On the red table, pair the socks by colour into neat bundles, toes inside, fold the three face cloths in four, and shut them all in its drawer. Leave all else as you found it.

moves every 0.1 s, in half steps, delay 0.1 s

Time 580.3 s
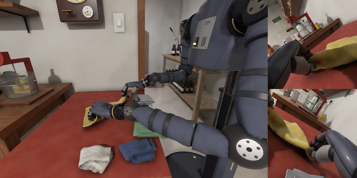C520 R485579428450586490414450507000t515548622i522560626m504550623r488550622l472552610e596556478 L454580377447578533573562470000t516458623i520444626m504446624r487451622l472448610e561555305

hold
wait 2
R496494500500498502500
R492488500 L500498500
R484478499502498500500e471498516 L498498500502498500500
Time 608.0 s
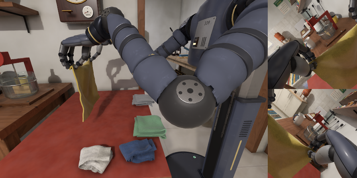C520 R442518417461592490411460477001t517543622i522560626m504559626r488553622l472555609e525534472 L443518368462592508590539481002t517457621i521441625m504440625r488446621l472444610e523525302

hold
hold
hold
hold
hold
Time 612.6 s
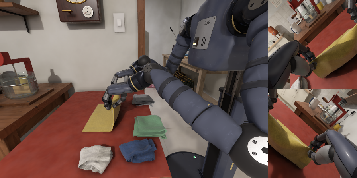C520 R473561416469595492408468478001t517543622i522560626m504559626r488553622l472555609e561553481 L474562368469595507593531480002t517457621i521441625m504440624r488446621l472444610e552544292

R458506500503502488500 L458506498497500486500
R460508498503500488500 L458508498497502486500
R462512498503500488500 L460510498497502486500
R462516498503500486500i498487496 L460514500497500486500
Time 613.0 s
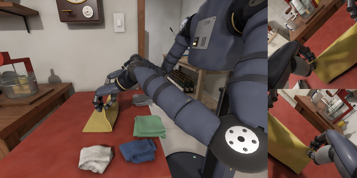C520 R465564416478598495405478477001t517543622i522559625m504559625r488553622l472555609e552551477 L465563368479598505595521478002t517458621i521441625m504440624r488446621l472444610e544542296

R462520498503502486500 L460520500497500486500i499512496
R462524498503502488500 L462524500497500486500
R464528498503500488500t501515494r500499500l500499500 L464528498497500488500
R466528500503500486500 L466530500497500488500t501487495m500505498r500501500e473488516
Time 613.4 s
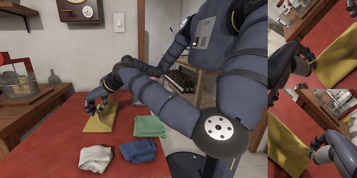C520 R457569416489599497403488478001t516542622i521559626m504559625r488553622l472555609e544549473 L457569368489599502597511478002t516458622i520442625m504441624r488446621l472444610e538540301

R468528500503500488500 L470530500497500486500
R472530500503500488500 L470530500497500488500
R474534499503500488500m500493497 L474532499497500488500
R476536499503500488500 L476534501497500488500
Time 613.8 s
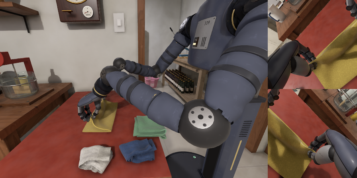C520 R451576416499600500403499477001t516542623i521559626m504558625r488552622l472554609e538547469 L451576368499600500597501478002t516458622i520442625m504441624r488447621l472444610e532538305

R480532499503500490500i500487495 L480532501497500488500
R484530499501500490500 L484530501497500490500
R488522501502500494500 L488522499498500494500t501486494
R494512500 L494514500
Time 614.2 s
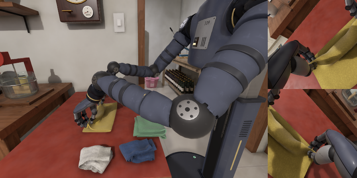C520 R448582416506600501403506477001t517542623i522559626m504558625r488552622l472554609e534546465 L448582368507600498597493478002t516458622i520442625m504441624r488447621l472444610e529537310

R498504500500500500500 L498506500500500498500
hold
hold
hold
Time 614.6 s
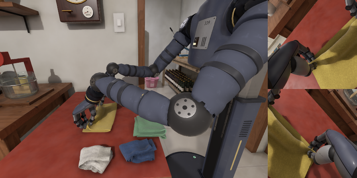C520 R448583416506600501403506477001t517542623i522559626m504558625r488552622l472554609e534546465 L448583368508600498597492478002t516458622i520442625m504441624r488447621l472444610e529537310

R508500504
R514500507
R512500507
hold
R496502500t500510496i499491496m500496498r500502500l500502500 L496502500t500491497i500508497m500503499r500498500l500499500
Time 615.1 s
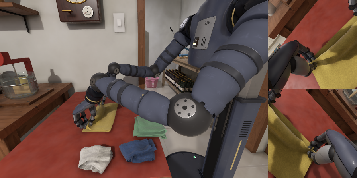C520 R450583417506600501403506477001t517542623i522559626m504558625r488552622l472554609e536546467 L448583368507600498597492478002t516458622i520442625m504441624r488447621l472444610e529537310

R492502498t499499500i499498499m500500499r500506500l500506500 L494504500t499503500i501500499m500499500r500493500l500494500
R492502496t499488501i499506499m500507500r500508499l500510500 L492504502t499512502i501493500m500494501r500488500l499490500
R492504496t498489502i499503500m501503500r500508500l500506500 L492502502i501495500m500496501r500492500l500492500
R492502498t499482501i500511500m501510500r500510500l501509500 L492500504t499516502i500489501m500491501r500490500l500490500
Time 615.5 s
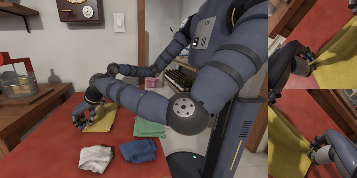C520 R448583417506600501403506477010t516536623i521561625m504561625r488559621l472562609e535546466 L446583368508600498597492478011t515465623i521439625m504438625r488438621l472437610e528536311

R492500498t499493500i500504500m500504500r500506501l500506500 L490500503t500506501i500496501m500496500r500496500l501495500
R492496496t500490500i500509500m500510500r500511500l500512500 L490496501t500509500i500491500m500491500r500491500l501490500
R492494496t500498500i500502500m500503500r500505500l500505500 L492492500t500502500i500498500m500498500r500498500l500497500
R494492498t500493500i500507500m500507500r500509500l500508500 L494492502t500507500i500493500m500493500r500493500l500493499
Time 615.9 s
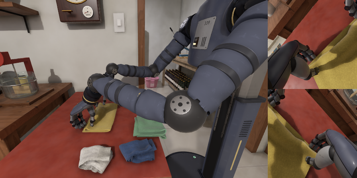C520 R446583416506600501403506477031t515524624i521570625m504570625r488569622l472572610e533545465 L444583368508600498597492478031t515476624i521430625m504430625r487430621l473427610e527536313

R496492500i500505500r500505500 L496494502
L498496500
Ll500498500
hold
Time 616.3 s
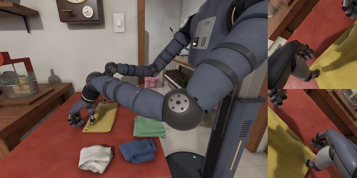C520 R446582416506600501403506477042t515518624i521575625m504575625r488576622l472577610e533545464 L444582369508600498597492478042t515481624i521425626m504425625r487424621l472422609e526535313

hold
R500492500 L500492500500500502500
R500482500500500502500e496494508 L500482500500500504500t500501500i500499500m500499500r500499500
R500464502498500506500e497494514 L502464500502500508500
R502452502498500508500e499494514 L502450500503500510500
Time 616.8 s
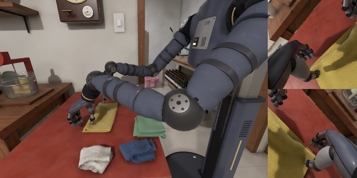C520 R445580416505600501403505477042t515518624i521575625m504575625r488576622l472577610e532544466 L443579369505600499597494478043t515482624i521424626m504424625r487424621l472422609e526535311

R502452502498500506500 L502454500502500508500
R502462506498502504500 L502464502502502506500
R503474512 L504478508500506504500
R507482520500504502500 L505486516500512502500
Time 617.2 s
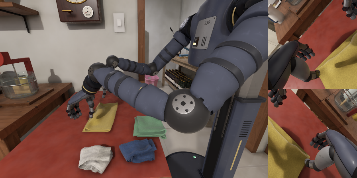C520 R446570417500600500402500478042t515518624i521575625m504575625r488576622l472577610e532543468 L444571369500600500597500477044t515482624i521424626m504424625r487423621l472422609e527534309

R514486527500506500500 L510492528500520500500
R518488533500510500500 L514492533500526500500
R520490537500510500500 L516492539500532500500
R522492539500510500500 L514494541500534500500
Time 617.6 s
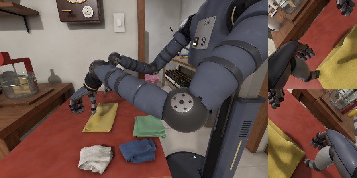C520 R449567423500600500401500483042t515518624i521575625m504575625r488576622l472577610e536544473 L446569375499600500592501462044t515482624i521424626m504424625r487423621l472422609e525533310

R524494541500512498500 L514496545500536498500
R524496539500512498500 L516496545500536500500
R522496537500510500500 L514496543500534500500
R522498533502508500500 L514498539500532500500
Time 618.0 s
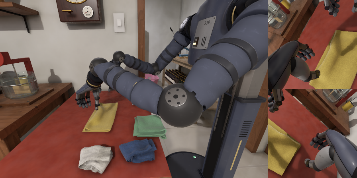C520 R454566431500600500400500491042t515518624i521575625m504575625r488576622l472577610e541545478 L449568384499600500579500439044t515482624i521424626m504424625r487423621l472422609e523531312

R520498527502508500500 L512500537502530500500
R519500525500508500500 L510500536502530500500
R519500523500506500500 L508500532500530500500
R519500523500506498500 L510500530500528500500
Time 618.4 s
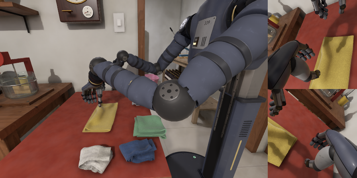C520 R458566437500600500400500497042t515518624i521575625m504575625r488576622l472577610e545546482 L452568392499600500563501423044t515482624i521424626m504424625r487423621l472422609e520530316

R519500521500506500500 L510502530500528500500
R519500521500506500500 L508504530500528500500
R519500519500506500500 L508504530500528500500
R521500519500506500500 L508504530500528500500
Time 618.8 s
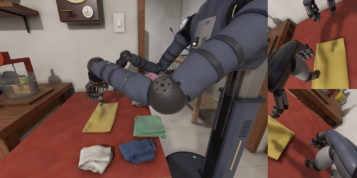C520 R462566442500600500400500502042t515518624i521575625m504575625r488576622l472577610e549546485 L454568398499600500546500411044t515482624i521424626m504424625r487423621l472422609e518528321

R521500519 L508504532502528500500
R519500517500504498500 L508506534502528500500
R519500517500506498500 L508508536500528500500
R519500517500506500500 L506508536500526500500
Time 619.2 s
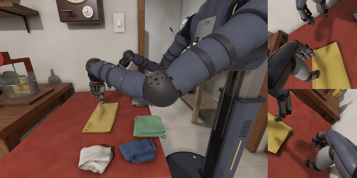C520 R466566446500600500400501505042t515518624i521575625m504575625r488576622l472577610e553546488 L455570405499600501526501403044t515482624i521424626m504424625r487423621l472422609e516526328

R521500517500506500500 L504510540500524500500
R521500515500506500500 L504514544500524500500i500501500m500501500
R519502511500506500500 L504522544500520500500e487478549
R515502509500504500500 L502526540500516500500e486474545
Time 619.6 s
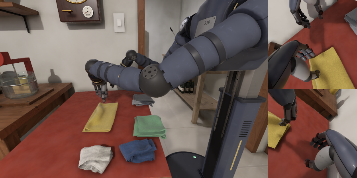C520 R471566449500600500400500510042t515518624i521575625m504575625r488576622l472577610e557547490 L456572414500600501508501400043t515482624i521424626m504424625r487423621l472422609e514523339

R510502507500504500500 L500520528500512500500e490478535
R506502504 L501514518e495488524
L500506508500502500500
hold
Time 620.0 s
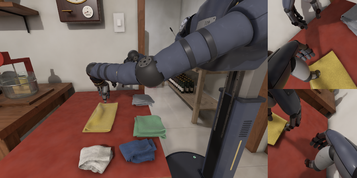C520 R473566450500600500401500512042t515518624i521575625m504575625r488576622l472577610e559547491 L457576420500600500501500400043t515482624i521425626m504425625r487423621l472422609e513520344

hold
L500504498
L500510498498500500500
L500516500494500500500e498492506
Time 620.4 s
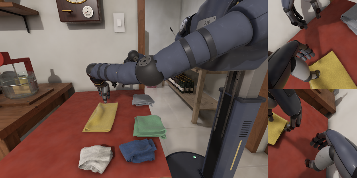C520 R473567450500600500401500512042t515518624i521575625m504575625r488576622l472577610e559547491 L457577419500600500501500400043t515482624i521425626m504425625r487423621l472422609e513520345

L502522502492500502500e494490508
L500524500492500500500e499490512
R500498500 L500524500494500500500e499494516
L500518500496500500500e499494514
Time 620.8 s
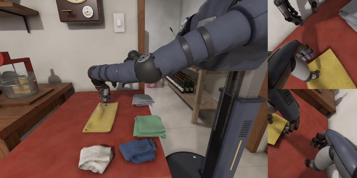C520 R473566450500600500401500512042t515518624i521575625m504575625r488576622l472577610e559547491 L457582419500600495501495400043t515482624i521425626m504425625r487423621l472422609e512518347

L500512500e498496508
L500506500498500500500
hold
hold
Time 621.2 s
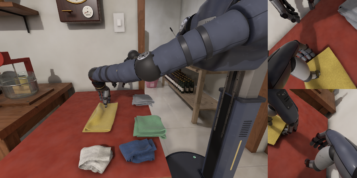C520 R473566450500600500401500512042t515518624i521575625m504575625r488576622l472577610e559547491 L457584420500600493501493400043t515482624i521425626m504425625r487423621l472422609e512517349

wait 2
L500504500
L500506500
L502506500
L502506498
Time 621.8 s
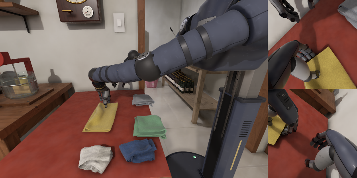C520 R473566450500600500401500512042t515518624i521575625m504575625r488576622l472577610e559547491 L457585420500600493500493400043t515482624i521425626m504425625r487423621l472422609e512517349

L500508498t500499500
hold
Lt501499500
Li500499500
